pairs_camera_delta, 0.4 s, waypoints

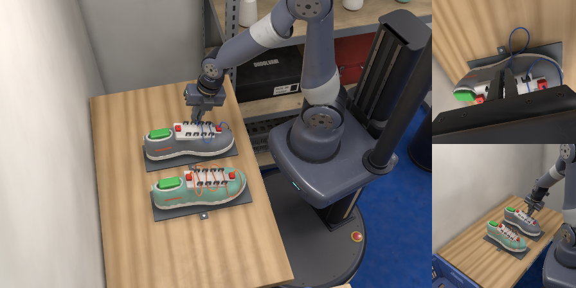R -59 -83 1413, -28 59 75, 93 -1 36, 6. Base. Camera 1239, 0 -56 -83

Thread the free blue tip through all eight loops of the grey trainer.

position x=-1 y=-4 z=+1 rotation rx=+0.0 ry=-0.1 rz=+0.0 grip=-6
